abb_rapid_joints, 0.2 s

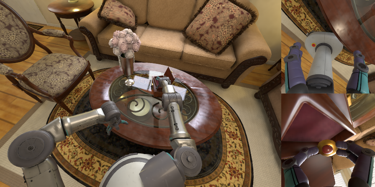R joints 93 26 -6 32 -1 -14 -54, 520 -453 106, 61 -37 -70, 74 58 34, 26, tips 0 -20 84, 8 16 85, -8 17 85. L joints 119 7 72 101 117 72 -5, 275 -24 213, 0 0 -100, 0 -100 0, 83, tips 0 50 96, 8 -49 97, -8 -49 97. Torso joints 20. Camera 45 -33 778, 52 -27 -81, -46 -89 0
T_ROB_R: MoveAbsJ [92.6,26.2,-5.8,32.4,-0.9,-14.3,-53.8], vmax, fine, tool0;
T_ROB_R: g_MoveTo 25.9;
T_ROB_R: Set_thumb [0.0,-20.4,84.4];
T_ROB_R: Set_index [7.6,16.4,84.9];
T_ROB_R: Set_middle [-7.6,17.2,85.0];
T_ROB_L: MoveAbsJ [119.1,6.9,72.2,101.0,117.0,72.5,-4.6], vmax, fine, tool0;
T_ROB_L: g_MoveTo 83.2;
T_ROB_L: Set_thumb [0.0,50.0,96.0];
T_ROB_L: Set_index [7.6,-49.3,96.7];
T_ROB_L: Set_middle [-7.6,-49.3,96.7];
Set_torso [20.3];

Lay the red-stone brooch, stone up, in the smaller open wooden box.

T_ROB_R: MoveAbsJ [90.5,26.2,-5.1,30.1,-0.6,-14.8,-53.8], vmax, fine, tool0;
T_ROB_R: g_MoveTo 10.9;
T_ROB_R: Set_thumb [0.0,-15.0,82.2];
T_ROB_R: Set_index [7.6,13.2,83.5];
T_ROB_R: Set_middle [-7.6,13.4,83.5];
